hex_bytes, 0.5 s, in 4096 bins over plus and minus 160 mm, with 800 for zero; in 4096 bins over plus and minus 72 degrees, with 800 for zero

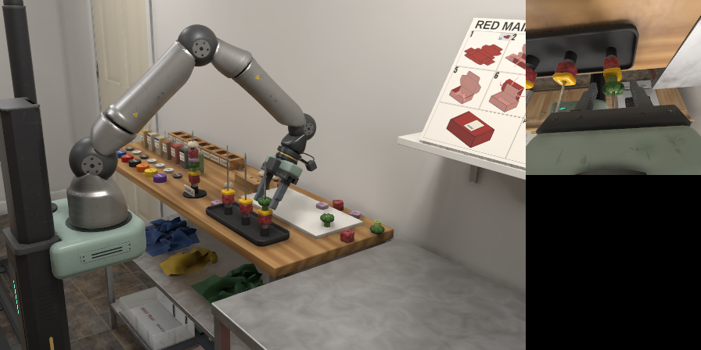R 11 546 1436, -44 85 -31, 57 0 -82, 60. Base. Camera 1532, 0 31 95, 100 0 0

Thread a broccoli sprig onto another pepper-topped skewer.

B498F86A480783F812748800800800
